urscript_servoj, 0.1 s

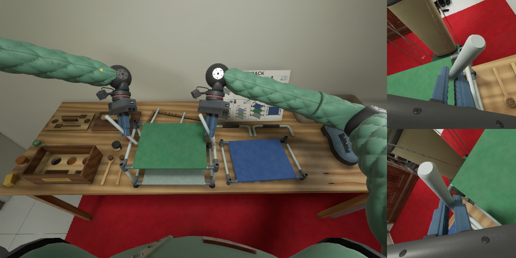R joints 63 38 -74 116 116 -100 -52, 516 -60 1071, -70 13 -70, 56 71 -43, 10. L joints 111 49 -134 116 -44 85 15, 518 257 1070, -76 -10 -64, 29 83 -48, 10. Torso joints 802. Base. Head 0 50. Camera 138 1 1559, 63 0 -77, 0 -100 0
servoj([1.1064, 0.6713, -1.2833, 2.0196, 2.0322, -1.7506, -0.9079]) # right
rq_move(231) # right
servoj([1.9289, 0.8634, -2.3320, 2.0226, -0.7694, 1.4799, 0.2681]) # left
rq_move(231) # left
set_torso([0.802])
set_base([0.000, 0.000, 0.0000])
set_head([-0.0004, 0.8792])

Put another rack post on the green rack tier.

servoj([1.0402, 0.7219, -1.2318, 2.1484, 2.0215, -1.7483, -1.1890]) # right
rq_move(255) # right
servoj([2.0256, 0.9243, -2.4273, 2.1612, -0.8026, 1.3889, 0.6769]) # left
rq_move(255) # left
set_base([0.000, 0.000, 0.0002])
set_head([-0.0019, 0.8787])
